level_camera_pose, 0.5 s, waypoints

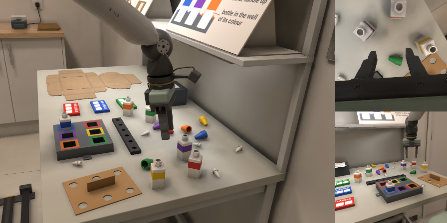R 16 349 699, 16 99 -5, -17 -2 -98, 52. Base. Camera 465, 2 39 92, 100 -5 0
R504587425516599495483498402052 B500500500

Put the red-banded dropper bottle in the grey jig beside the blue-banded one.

R522591416520598494472500404052
